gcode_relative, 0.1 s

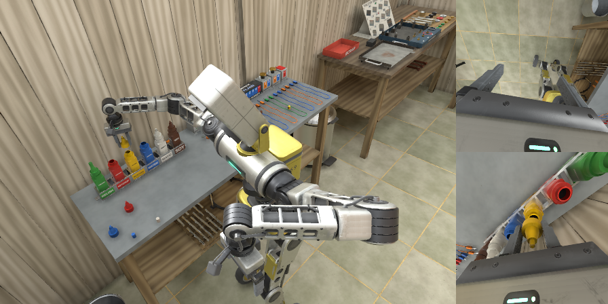R 353 -609 215, -1 0 -100, 95 -31 -1, 39. L 303 317 361, 0 0 -100, 0 -100 0, 110. Base. Camera 492 656 1095, -36 -66 -65, -83 54 -9

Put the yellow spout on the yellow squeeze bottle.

T1 G91 G1 X-0.2 Y-2.5 Z-3.7 A0.0 B0.0 C0.0 S30.9
